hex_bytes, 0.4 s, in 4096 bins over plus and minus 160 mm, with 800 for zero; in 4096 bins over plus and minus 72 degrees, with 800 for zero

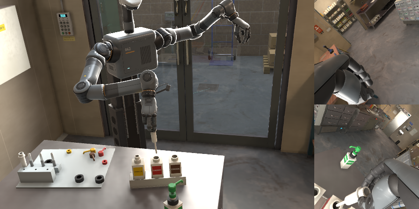R -72 723 1268, -6 100 -2, -3 -2 -100, 17, tips 17 28 123, 25 62 124, 6 62 125, -14 42 56. L 465 527 1893, 0 100 0, -87 0 49, 5, tips 17 -36 124, 24 -57 125, 6 -57 125, -13 -40 67. Base. Camera 1906, -3 43 90, 100 7 0

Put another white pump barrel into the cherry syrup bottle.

86680287C7FB8047CFF937F27CF80680181880280080E7FC800800800800800800800800800F2F800800800800800800800800800800800800800800800
